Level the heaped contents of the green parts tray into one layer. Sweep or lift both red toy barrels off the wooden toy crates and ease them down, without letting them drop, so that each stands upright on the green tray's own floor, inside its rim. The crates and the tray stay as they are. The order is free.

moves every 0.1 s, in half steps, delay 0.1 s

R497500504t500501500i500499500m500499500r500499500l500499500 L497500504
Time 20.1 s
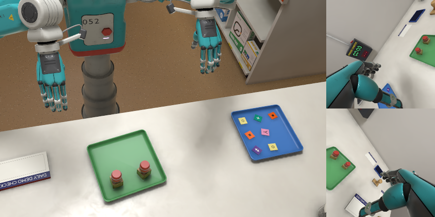C553 R463638361500600500527500404063t510492581i514569582m503570583r492570580l481569568e414628395 L535632388500600500473500596063t510508581i514431582m503430583r492430580l481431568e553626444

R507510497498500500500t500512501i500488501m500488500r500488500l500491504
R520528489496500499500
R536548480494498497500t500505500i500496500m500494500r500495500l500493503 L500498502
R547562472490498496500t500503500i500498500m500497500r500497500
R554572467489498496500t500507500i500497500m500498500
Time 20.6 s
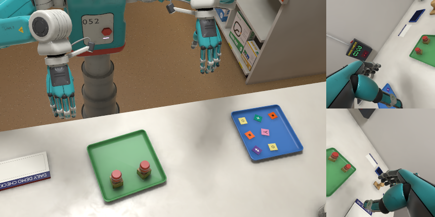C553 R470648356501600496527496404047t510503582i514559583m503559583r492560581l481559572e418633393 L535632388500600500473500596063t510508581i514431582m503430583r492430580l481431568e552626444

R557576465489498496500t501524497i500488499m500493499
R554576467489498496500t500509500i500496500m500497500
R554576469489498496500t500493500i500503500m500501500
R552578468489498496500
R548582470490498496500
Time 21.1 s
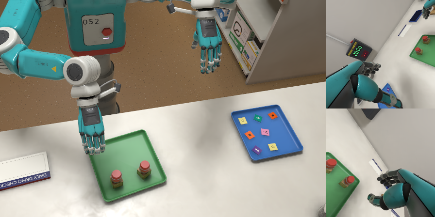C553 R485668346504599486529486405038t510508582i514556583m503556583r492557580l481559572e429643391 L535632388500600500473500596063t510508581i514431582m503430583r492430580l481431568e553626444

R541578474490498496500
R532568481490498496500
R520546489492498499500
R507524497
R500508500
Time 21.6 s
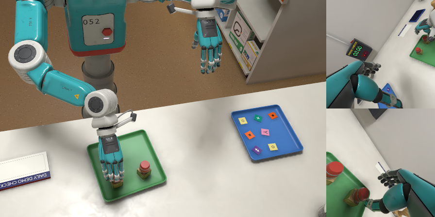C553 R493683341506598480530479407042t510505582i514557583m503557583r492557580l481559572e438651393 L536632388500600500473500596063t510508581i514431582m503430583r492430580l481431568e553626445

hold
hold
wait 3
R493496507
Re498492498
hold
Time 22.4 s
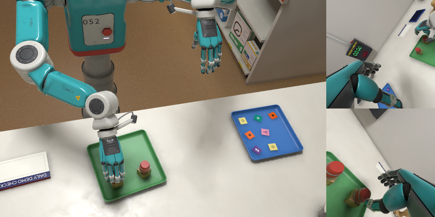C553 R493683341506598480530479407042t510505582i514557583m503557583r492557580l481559572e438651393 L536632388500600500473500596063t510508581i514431582m503430583r492430580l481431568e553626444

hold
hold
R497512506
R497524506500500498500
R497534506
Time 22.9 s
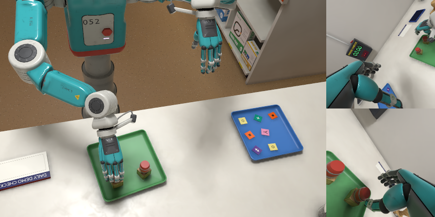C553 R493685341506598480530479407042t510505582i514557583m503557583r492557580l481559572e438652393 L535632388500600500473500596063t510508581i514431582m503430583r492430580l481431568e552626444

R497536506
R497532506
R497520506
hold
R495502503
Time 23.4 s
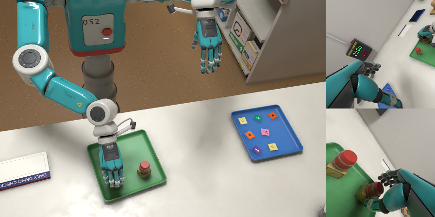C553 R493693342507598480530479407042t510505582i514557583m503557583r492557580l481559572e439655394 L535632388500600500473500596063t510508581i514431582m503430583r492430580l481431568e552626444

hold
hold
Rt500505500i500496500m500495500r500495500l500495500
Rl500494500
Ri500496500m500495500r500495500
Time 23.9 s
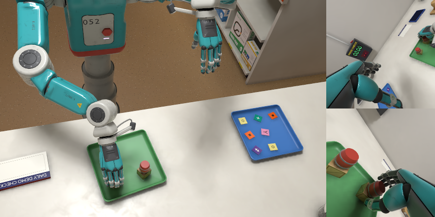C553 R493693342507598480530479407036t510508582i514554583m503553583r492554580l482554572e439655394 L535632388500600500473500596063t510508581i514431582m503430583r492430580l481431568e552626444

Rt500504500i500495500m500495500r500495500l500495500
Rt500504500i500495500m500495500r500495500l500494500
Rt500504500i500494500m500495500r500495500
Rt500504500i500494500m500495500r500495500l500495500
Rt500505500i500494500m500495500r500494500l500495500
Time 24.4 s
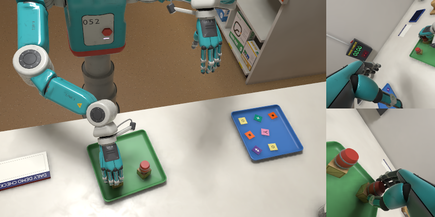C553 R493693342507598480530479407024t510513582i514547583m503546583r492546581l481547572e439655394 L535632388500600500473500596063t510508581i514431582m503430583r492430580l481431568e552626444

R497498504t500501500i500497500m500499500r500494500l500495500
Rt500508498i500496499m500499499
Rt501516496i500493498m500497499
Rt502520494i499490497m500495498
R497496506t502518494
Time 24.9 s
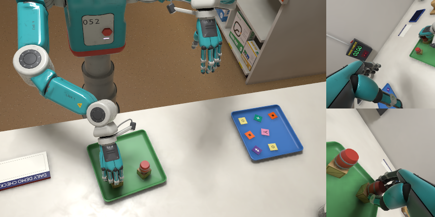C553 R493693342507598480530479407021t510515582i514546583m502546583r492540581l481542572e439655394 L535632388500600500473500596063t510508581i514431582m503430583r492430580l481431568e552626444

R496486510t502518494i499487496m500492497r500498500l501498500
R495478515m501492498
R496482538
R496490560
R497496575
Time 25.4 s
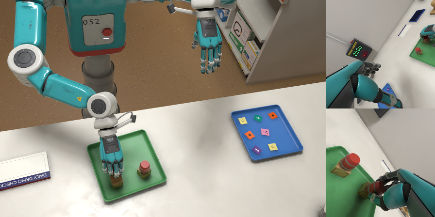C553 R493690349507598480530479407020t510516582i514546583m503546583r492539581l482540572e434655393 L535632388500600500473500596063t510508581i514431582m503430583r492430580l481431568e553626444

R497502575
R498520559e493512505
R498536538e501516506
R497538520
R497528508
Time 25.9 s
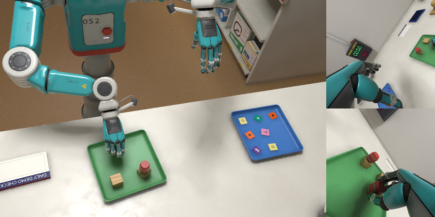C553 R493695361507598480530479407020t510516582i514546583m503546583r492538580l482540572e432658395 L535632388500600500473500596063t510508581i514431582m503430583r492430580l481431568e553626444

R498514502
R498504502
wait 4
R498498502
R498498500
hold
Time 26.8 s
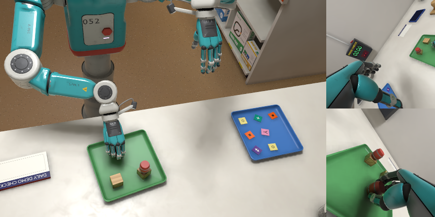C553 R493698362507598480530479407020t510516582i514546583m503546583r492538580l482540572e432660395 L535632388500600500473500596063t510508581i514431582m503430583r492430580l481431568e553626444

Rt500518495m500492497
hold
hold
R497500504
R497504504
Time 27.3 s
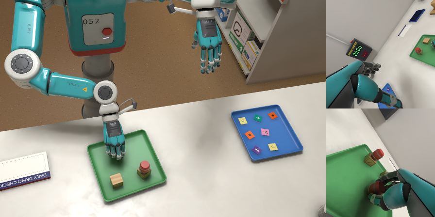C553 R493698361507598480530479407020t509515582i514545583m502545583r492538580l482540572e432660395 L535632388500600500473500596063t510508581i514431582m503430583r492430580l481431568e553626444

R498504502
R498504502t503519494i500489496m501493497
R498504502
R498504502
R497502504
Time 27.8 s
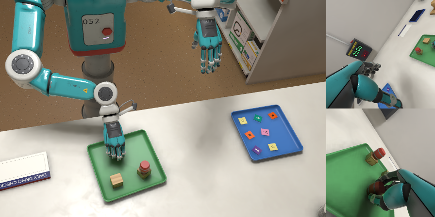C553 R493699361507598480530479407020t510515582i514545583m503545583r492538580l482540572e432661396 L535632388500600500473500596063t510508581i514431582m503430583r492430580l481431568e553626444

R497502504
R498504502
R498498502
hold
hold
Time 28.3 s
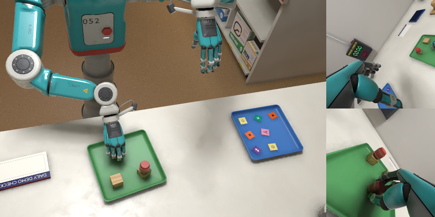C553 R493699362507598480530479407020t510515582i514545583m503546582r492538580l482540572e432661396 L535632388500600500473500596063t510508581i514431582m503430583r492430580l481431568e553626444

hold
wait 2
Rt502514496i499491498m500494498
Rt500505499i500497499m500498499
Rt500499500i500501500m500501500r500501500l500501500
Rt500497500i500503500m500503500r500504500l500504500
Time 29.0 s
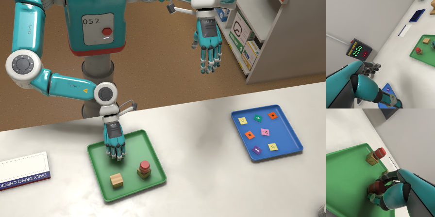C553 R493699361507598480530479407022t510514582i514546583m503546582r492539580l482540572e432661396 L535632388500600500473500596063t510508581i514431582m503430583r492430580l481431568e553626444

Rt500495500i500505500m500505500r500506500l500506500
Rt500488499i500512500m500512500r500518500l499517500
Rt500492500i500509500m500508500
Rm500505500l500510499
R496496501
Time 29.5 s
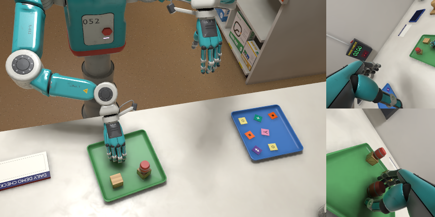C553 R493699361507598480530479407043t510504582i514557583m503557583r492556581l481557572e432661396 L535632388500600500473500596063t510508581i514431582m503430583r492430580l481431568e553626444

R496480501t500501500
R498460502l500501500
R504436499
R514420490
R539436472500498500500
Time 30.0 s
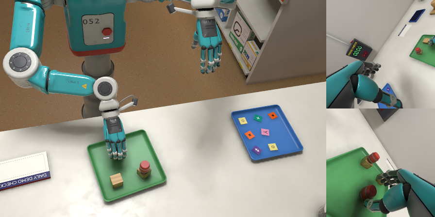C553 R494692361507598480530479407043t510505582i514558583m503557583r492558580l481559572e432658394 L535632388500600500473500596063t510508581i514431582m503430583r492430580l481431568e553626444

R562464456
R567484453500498500500
R558494459
R535498475498498500500
R514498490e533486510
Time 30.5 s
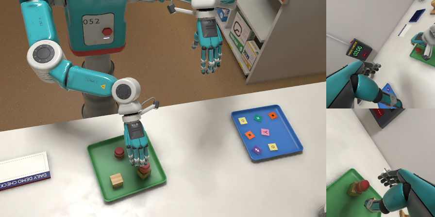C553 R509682350507598481531480407043t510505582i514558583m503557583r492558580l482559572e452651396 L536632388500600500473500596063t510508581i514431582m503430583r492430580l481431568e553626444

hold
hold
hold
hold
hold
hold
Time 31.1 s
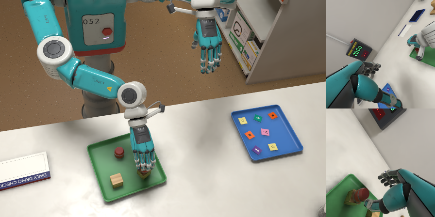C553 R510682349507598480532479408043t510505582i514558583m503557583r492558580l482559572e453649397 L536632388500600500473500596063t510508581i514431582m503430583r492430580l481431568e553626444

R493500505
hold
R495498505
hold
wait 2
R495512505
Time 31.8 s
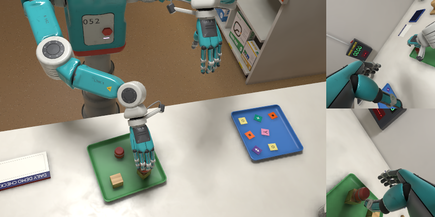C553 R510683349507598480532479408043t510505582i514558583m503557583r492558580l482559572e452649396 L535632388500600500473500596063t510508581i514431582m503430583r492430580l481431568e553626444

R495526505
R497536506
R497538506
R497530506
R495520505
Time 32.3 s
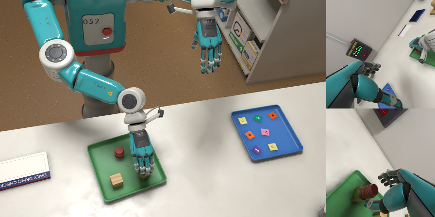C553 R510690350507598480532479408043t510505582i514558583m503557583r492558580l482559572e454654398 L535632388500600500473500596063t510508581i514431582m503430583r492430580l481431568e553626444

R495510505
R495502503
hold
hold
Rt500505500i500495500m500495500r500495500l500495500
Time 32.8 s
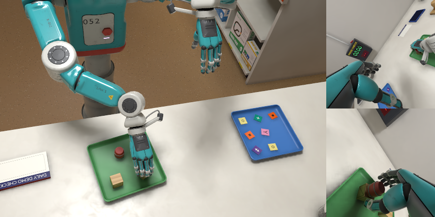C553 R510693350507598480532479408043t510505582i514558583m503557583r492558580l482559572e454654398 L535632388500600500473500596063t510508581i514431582m503430583r492430580l481431568e553626444

Rl500494500
Rt500505500i500495500m500495500r500495500l500495500
Rt500504500i500495500m500495500r500495500l500495500
Rt500504500i500495500m500495500r500495500l500494500
Rt500504500i500495500m500495500r500495500l500495500
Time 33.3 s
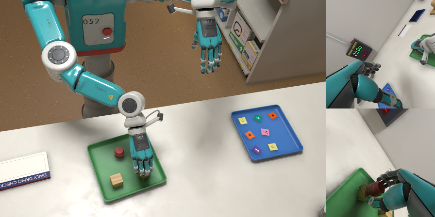C553 R510692350507598480532479408028t510512582i514550583m503549583r492550581l482550572e454654398 L535632388500600500473500596063t510508581i514431582m503430583r492430580l481431568e553626444

Rt500504500i500495500m500495500r500494500l500495500
Rt500504500i500494500m500495500r500494500l500495500
Rt499500500i500494500m500500499r500494500l500495500
Rt500504499i499498499m500499499r500495500l500496500
Rt501512497i499496498m500497499
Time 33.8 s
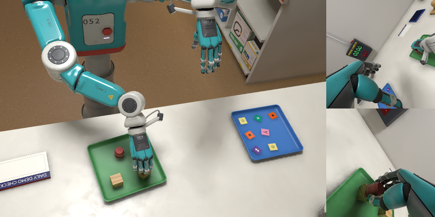C553 R510692350507598480532479408023t510512582i514544583m503546582r492541581l481542572e454654398 L535632388500600500473500596063t510508581i514431582m503430583r492430580l481431568e553626444

Rt502516496i499495498m500496499
R495496505t501514497i500493498
R494488509t501512497m500495498
R493480515
R490482537
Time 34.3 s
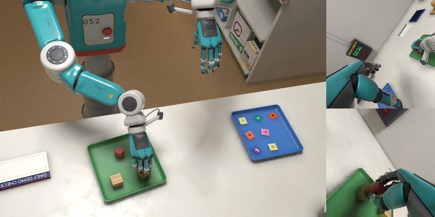C553 R510691350507598480532479408021t510515582i514545583m502546582r492539581l481541572e453654398 L536632388500600500473500596063t510508581i514431582m503430583r492430580l481431568e552626444

R486488557
R484494570e471504491
R484502572t500513497i499492498m501494499e477506494
R486520557t501515496i499491498
R492536535t501517495i499490497m501493498
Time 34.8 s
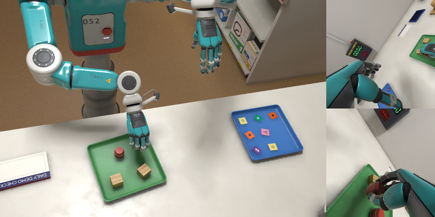C553 R507691366507598480532479408021t510515582i514545583m503546583r492539581l481541572e445656396 L535632388500600500473500596063t510508581i514431582m503430583r492430580l481431568e553626444

R495536515
R497528506t500512497i500493498m500494498
hold
R496504501m500495498
hold
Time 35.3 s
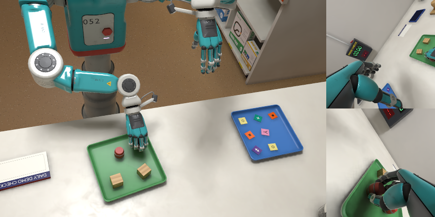C553 R507697368507598480532479408021t510515582i514545583m503546583r492539581l481541572e445660397 L535632388500600500473500596063t510508581i514431582m503430583r492430580l481431568e552626444

hold
R497498504
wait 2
R498502502
R498504502
R498506502
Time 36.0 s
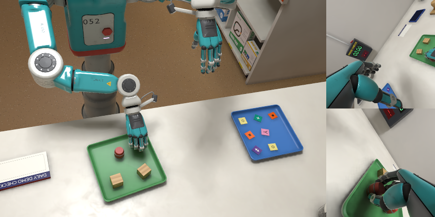C553 R507698368507598480532479408021t510515582i514545583m503546583r492539581l481541572e445660397 L535632388500600500473500596063t510508581i514431582m503430583r492430580l481431568e552626444

R496504501
R496502501
R496502501
R498502502
R498504502
R498498502t502515496i499491498m500493498
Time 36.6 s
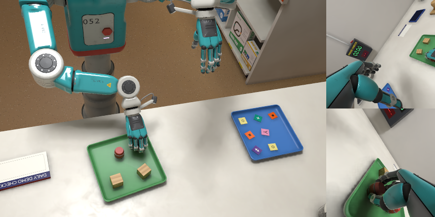C553 R507699368507598480532479408020t510515582i514545583m503546582r492539581l481541572e445660397 L535632388500600500473500596063t510508581i514431582m503430583r492430580l481431568e552626444

hold
hold
hold
hold
hold
Rt501509498i500495499m501496499
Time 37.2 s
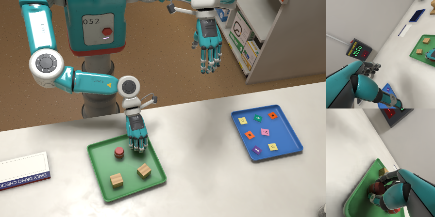C553 R507699368507598480532479408022t510514582i514545583m502547583r492539581l481541572e445660397 L535632388500600500473500596063t510508581i514431582m503430583r492430580l481431568e552626444

Rt500501500i500499500m500499500
Rt500498500i500502500m500502500r500502500l500502500
Rt500496500i500504500m500504500r500505500l500505500
Rt500492500i500510500m500509500r500514500l500512500
Rt500491500i500511500m500510500r500517500l499515500
Rm500506500r500512499l500511500
Rt500497500i500503499l501505500
Rl501502500
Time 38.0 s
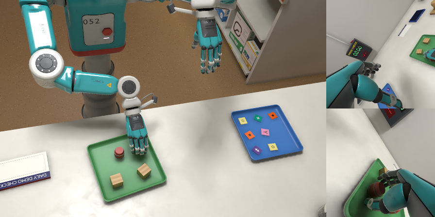C553 R507699368507598480532479408043t510505582i514557583m502557583r492557580l481558572e445660397 L535632388500600500473500596063t510508581i514431582m503430583r492430580l481431568e552626444

hold
R495490503
R495474503
R497452504
R497428504
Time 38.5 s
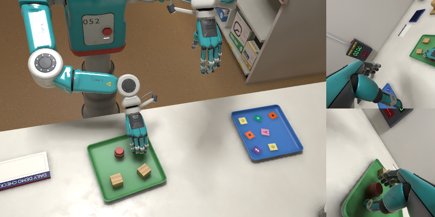C553 R507695368507598480532479408043t510504582i514557582m502557583r492558580l481559572e445658396 L535632388500600500473500596063t510508581i514431582m503430583r492430580l481431568e552626444

R490412510
R476408522
R461418538e472460485
R446436554
R444452557
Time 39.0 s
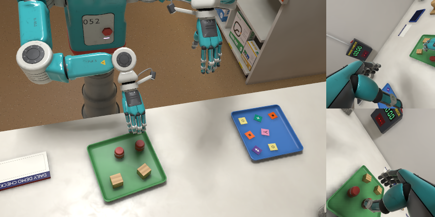C553 R502674374507598480532479408043t510504582i514558582m502557583r492558580l481559572e438649393 L535632388500600500473500596063t510508581i514431582m503430583r492430580l481431568e553626444

R451464549
R466478535
R483490517
hold
hold
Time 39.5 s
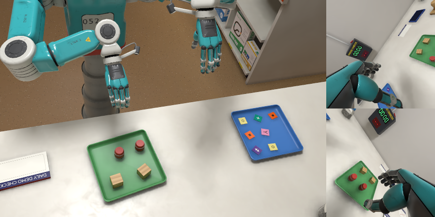C553 R493667382507598480532479408043t510504582i514558582m502557583r492558580l481559572e434647392 L535632388500600500473500596063t510508581i514431582m503430583r492430580l481431568e553626444

hold
hold
hold
R500500502
hold
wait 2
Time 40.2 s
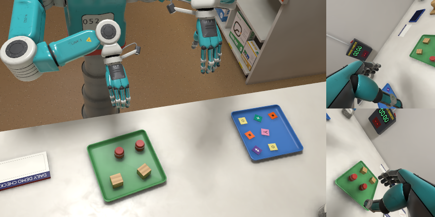C553 R493668382507598480532479408043t510504582i514558582m502557583r492558580l481559572e435647392 L535632388500600500473500596063t510508581i514431582m503430583r492430580l481431568e553626444

hold
hold
hold
hold
hold
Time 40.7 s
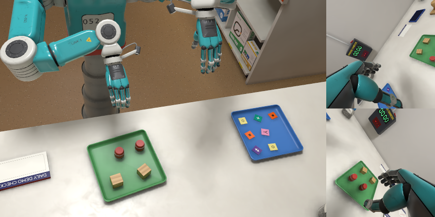C553 R493668382507598480532479408043t510504582i514558582m502557583r492558580l481559572e435647392 L535632388500600500473500596063t510508581i514431582m503430583r492430580l481431568e553626444

hold
